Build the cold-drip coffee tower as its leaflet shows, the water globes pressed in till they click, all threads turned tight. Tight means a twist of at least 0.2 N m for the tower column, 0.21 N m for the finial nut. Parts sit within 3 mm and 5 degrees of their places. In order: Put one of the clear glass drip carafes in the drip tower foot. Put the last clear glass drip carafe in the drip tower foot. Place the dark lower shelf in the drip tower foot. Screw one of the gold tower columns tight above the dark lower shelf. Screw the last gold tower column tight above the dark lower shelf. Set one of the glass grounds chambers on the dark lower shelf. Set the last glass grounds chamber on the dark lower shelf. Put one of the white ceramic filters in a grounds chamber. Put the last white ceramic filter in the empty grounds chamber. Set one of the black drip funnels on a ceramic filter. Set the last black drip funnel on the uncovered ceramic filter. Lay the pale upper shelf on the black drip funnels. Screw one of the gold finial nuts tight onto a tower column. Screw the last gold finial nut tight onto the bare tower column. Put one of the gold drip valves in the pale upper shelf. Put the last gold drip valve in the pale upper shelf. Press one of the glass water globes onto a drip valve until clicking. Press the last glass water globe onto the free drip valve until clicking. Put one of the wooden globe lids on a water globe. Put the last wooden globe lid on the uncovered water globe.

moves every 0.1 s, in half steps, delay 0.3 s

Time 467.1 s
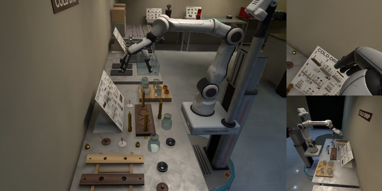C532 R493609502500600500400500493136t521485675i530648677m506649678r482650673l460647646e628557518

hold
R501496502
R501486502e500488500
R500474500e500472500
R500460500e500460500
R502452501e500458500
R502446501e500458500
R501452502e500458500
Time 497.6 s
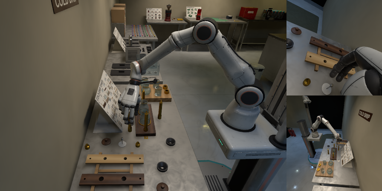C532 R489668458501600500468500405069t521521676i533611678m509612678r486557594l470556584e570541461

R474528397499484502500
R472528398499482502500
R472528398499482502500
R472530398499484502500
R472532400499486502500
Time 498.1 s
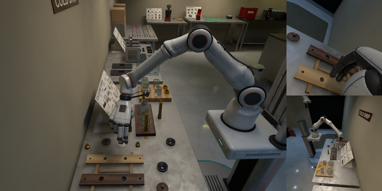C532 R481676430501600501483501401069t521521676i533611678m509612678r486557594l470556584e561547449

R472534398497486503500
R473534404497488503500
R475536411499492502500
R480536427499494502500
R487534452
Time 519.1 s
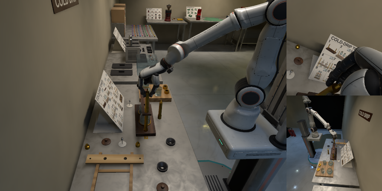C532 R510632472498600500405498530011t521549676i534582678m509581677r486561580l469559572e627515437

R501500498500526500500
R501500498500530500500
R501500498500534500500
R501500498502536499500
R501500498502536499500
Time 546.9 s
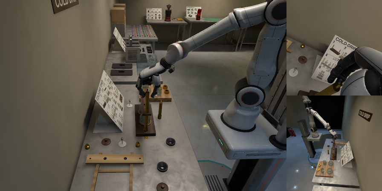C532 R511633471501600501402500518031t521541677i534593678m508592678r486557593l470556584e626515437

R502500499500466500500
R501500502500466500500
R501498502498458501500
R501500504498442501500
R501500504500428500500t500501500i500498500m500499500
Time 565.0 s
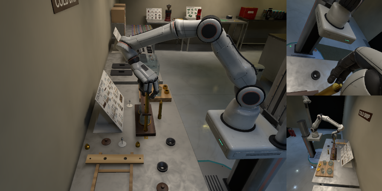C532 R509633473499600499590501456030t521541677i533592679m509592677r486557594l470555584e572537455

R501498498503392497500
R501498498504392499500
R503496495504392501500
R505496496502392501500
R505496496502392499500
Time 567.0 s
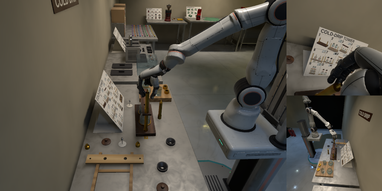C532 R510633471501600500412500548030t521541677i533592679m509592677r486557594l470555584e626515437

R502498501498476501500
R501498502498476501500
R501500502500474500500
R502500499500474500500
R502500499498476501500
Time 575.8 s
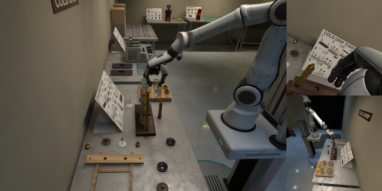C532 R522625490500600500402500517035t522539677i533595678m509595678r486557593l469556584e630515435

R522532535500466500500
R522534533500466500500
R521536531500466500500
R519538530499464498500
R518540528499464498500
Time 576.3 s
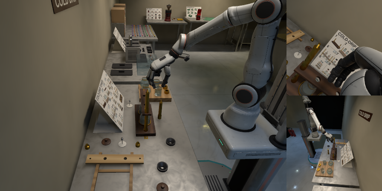C532 R528632500500600500401500484035t522539677i533595678m509595678r486557593l469556584e620516445

R515542525499466498500
R514544521500466500500
R514548519502466499500
R513558515501468498500
R510562512499474498500
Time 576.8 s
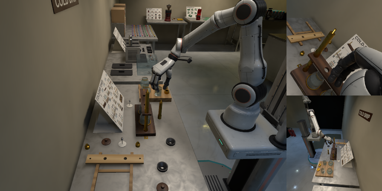C532 R532643508500600500412500453035t522539677i533595678m509595678r486557593l469556584e610520460

R506558507500484500500
R503542503500492500500
R502518499
hold
hold
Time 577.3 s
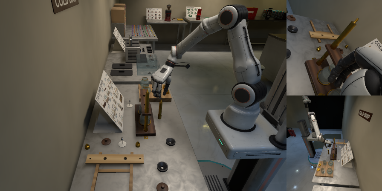C532 R535658512500600500427500431035t522539677i533595678m509595678r486557593l469556584e602528474

R501498498
R501510498
R499534498
R499554498
R499554498
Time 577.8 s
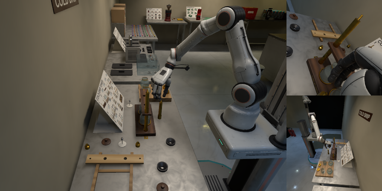C532 R535661512500600500428500431035t522539677i533595678m509595678r486557593l469556584e601529476

R502546499
R502534499
R501524498
R501512498
R501506498
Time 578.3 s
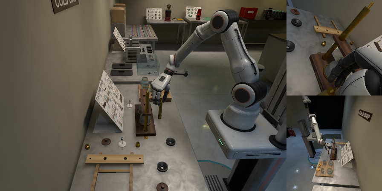C532 R535673512501600499428500431035t522539677i533595678m509595678r486557593l469556584e596534481

R502502499
hold
hold
Rt500502500i500498500m500498500
Rt500506500i500495500m500495500
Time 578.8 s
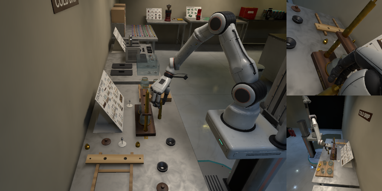C532 R535677512500600500428500431035t522539677i533595678m509595678r486557593l469556584e595536483

Ri500495500m500495500
Rt500505500i500495500m500495500
Rt500505500i500495500m500495500
Rt500505500i500495500m500495500
Rt500505500i500494500m500495500
Rt499505500i500494500m500495500
Rt499500500i500499500m500494500
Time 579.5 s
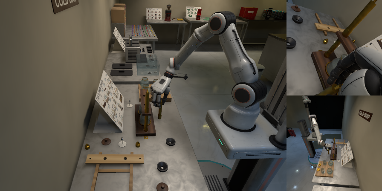C532 R535677512500600500428500431021t522545677i533588678m509588678r486557594l469556584e595536483

Rt500507498i500497499m500498499
Rt501515495i499495498m500496497r500501496l501500497
Rt502518494i499493497m500495496r500500496l501501496
Rt501514496i499494498r500500496
R499486498t501514496i499492498m499493497r500500496l501501496
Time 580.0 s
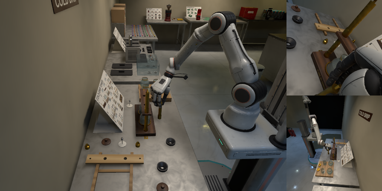C532 R535676512500600500428500431015t521547678i534583678m509582679r486557593l469556584e595535483

R499468498i498492498m499492497r500500496
R500444500500498500500t502515495i498491497r500501496l501501497
R499424502500496500500t502517495m500492497r500501496l500501497
R493410506500492500500t502519494i498491496m500491496r500501496l500501497
R488406510500486500500t502520494i498490497r499501496l500501497
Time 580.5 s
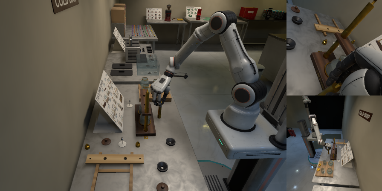C532 R535674512500600500428500431012t521550677i534583678m509583678r486557587l470557578e596534482

R481406516499484498500r499501497l500501497
R477412521499486498500r499502498
R470418525499486498500r500502498
R463424531499486498500
R458432536498488499500
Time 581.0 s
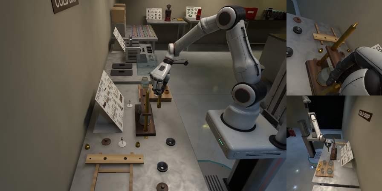C532 R532651514499600501435500424011t521550677i534583678m509583678r486558581l469559574e601528474

R453438542498488499500
R446440546500486500500
R441446550500484500500
R441456550502486499500
R446472546502490499500
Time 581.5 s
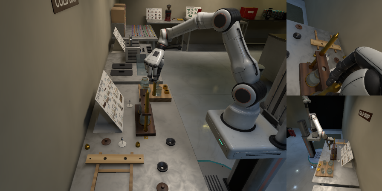C532 R522632524500600500445500417011t521550677i534583678m509583678r486560580l469559572e596532478

R456492537500492500500
R468512527
R481528516502498501500
R491534507
R498526501
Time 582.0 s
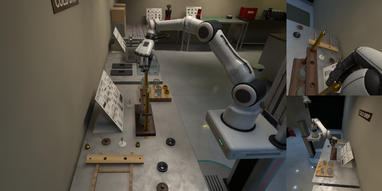C532 R507622536500600499455500411011t521550677i534583678m509583678r486560580l469559572e583549490

R502510499
Rt503519494i498490496r499501499
hold
hold
R504498501498500501500
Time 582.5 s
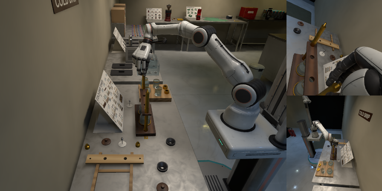C532 R504629539500600500456500410011t521550677i534583678m509583678r486560580l469559572e581554493

R505500503496500499500
R505502505494500500500
R505504505494500502500
R505504503496500501500
R502506499
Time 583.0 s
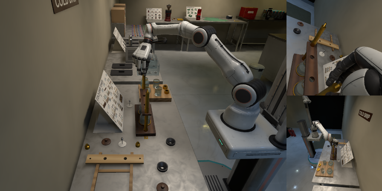C532 R504629539500600499456499410011t522550677i534583678m509583678r485560579l469559572e581555494

R501506498
R501504498
R501502498
hold
hold
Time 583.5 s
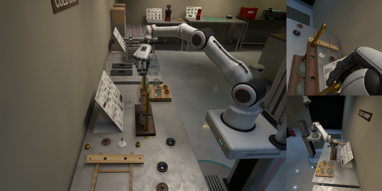C532 R505631540500600495456496410011t522550677i534583678m509583678r485560579l469559572e580558496

R504498499500528500500
R505498496500556500500
R505498496501570502500
R505498496501578502500
R505498496501582502500
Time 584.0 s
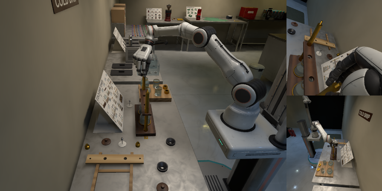C532 R505632540500600495444496417011t522550677i534583678m509583678r485560579l469559572e582555495

R505498495503584503500
R505498495503586503500
R505498495503582503500
R503498495502568501500
R503498495502558501500
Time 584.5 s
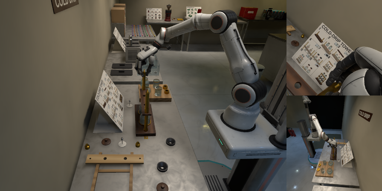C532 R505632539497600496403497477011t522550677i534583678m509583678r485560579l469559572e595534480

R503500495502554501500
R501500496504546499500
R501500496504534499500
R501500496502528499500
R501500496502528499500
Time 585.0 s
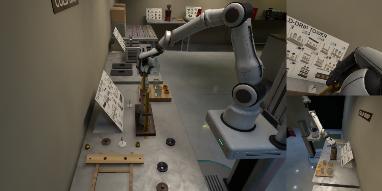C532 R505632539495600498407496535011t522551677i534583678m509583678r485560579l469559572e603524466

R501500498502528499500
R501500496502526499500
R501500496500526500500
R501500498500528500500
R501500498502528499500
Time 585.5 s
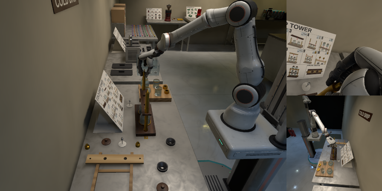C532 R505632539495600501420496559011t522551677i534583678m509583678r485560579l469559572e604522460

R501500496502526499500
R499500496500526500500
R499500498499528498500
R499500498501528498500t504519494m499490496
R501500498502528499500
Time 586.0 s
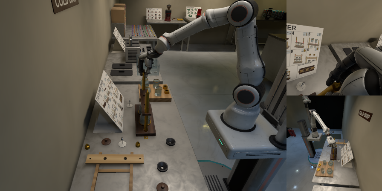C532 R505632539495600502437496577011t522551677i534583678m509583678r485560579l469559572e604521457

R499500496502534499500
R499500498499552498500
R499500498499566498500
R497500497502576499500
R498500499501582498500
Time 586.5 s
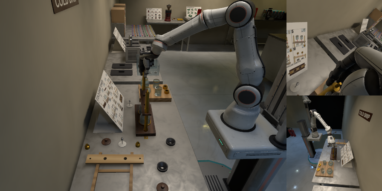C532 R505632538496600503463496593011t522551677i534583678m508583678r485560579l469559572e601521456

R498500499499584498500
R498500499499586498500
R498500501499586498500
R498500501499584498500
R498500501498580499500
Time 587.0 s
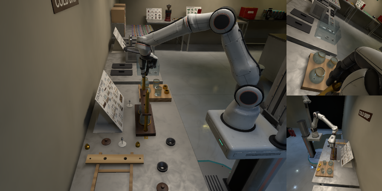C532 R505632539498600505535496594011t522550677i534583678m508583678r485560579l469559572e586529458

R499500502498572499500
R501500502498562499500
R501500502498554499500
R501500502498550501500
R502500499498542501500
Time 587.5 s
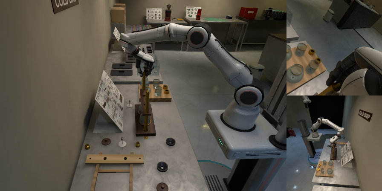C532 R504632539503600505589496546011t522550677i534583678m508583678r485560579l469559572e567548468

R502500499498524501500
hold
hold
Rt502516495i498491497m500492497
Rt501507498i499496499m500497499
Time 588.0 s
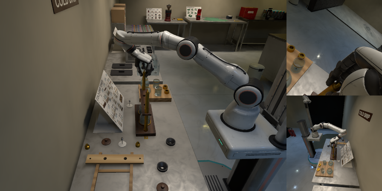C532 R504632539504600503599496513011t522551677i534583678m508583678r485560579l469559572e559565476

Rt500499500i500501500m500501500
Rt500499500i500501500m500501500
Rt500498500i500502500m500502500
Rt500498500i500502500m500502500
Rt500495500i500505500m500505500r500500501l500500501
Rt500495500i500505500m500506500r501496504l500500504
Ri499503500r500497509l501497507
Rm501501500r500499506l501498505
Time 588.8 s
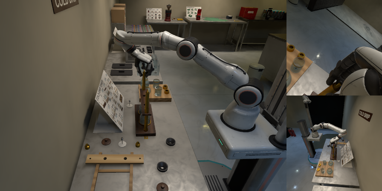C532 R504632539504600502599496513017t522547677i534586678m508586678r485560579l469559572e559566477

R501498498500498500500m501500500r500500504l501497507
R504496499499484502500t500497500i500503500m500502500r500500503l501498505
R504496499497464503500
R503494497497454505500m500502500r500500503l501500502
R501494498497452505500r500500503
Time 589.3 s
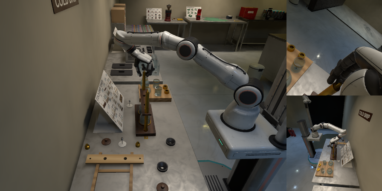C532 R504632539504600502599496516026t522543677i533590678m509590678r486558588l469556581e559566477

R501494498499444504500r500500503l500500501
R503494495501430502500r500500503
R502494493501422502500
R503494495501416502500
R505496495501412502500
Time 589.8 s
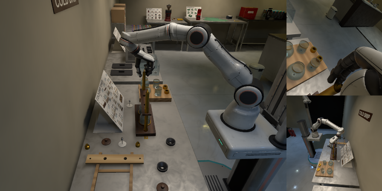C532 R504633540501600500581500558031t522540677i534593678m509593678r486557593l470555584e567548470

R505496495502408501500
R505494495502408501500
R505494496501416502500
R506494498501424504500
R506496498501430504500
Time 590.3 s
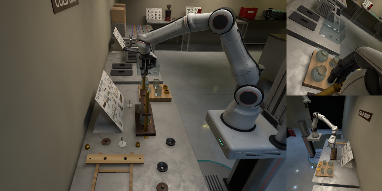C532 R504633539501600499513500599031t522540677i534593678m509593678r486557594l469555584e585529460

R506496498501444502500
R504496499501458502500
R504496499499464502500
R504498501499466502500
R504498501501466502500
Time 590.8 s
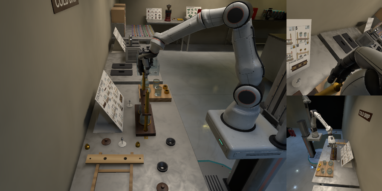C532 R505632538501600500451501587031t522540677i534593678m509593678r486557594l469555584e599522457

R502498501501466502500
R502496501499468502500
R504498501499468502500
R504498499501466502500
R502498499500466500500
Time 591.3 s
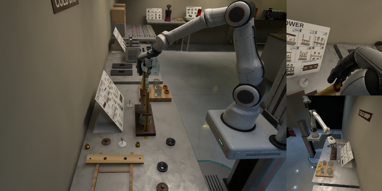C532 R505632538501600500426500567031t522540677i534593678m509593678r486557594l469555584e602522459

R502498499498466501500
R502498499498466501500
R502498499499458502500
R502498499499450502500
R502498501498444501500
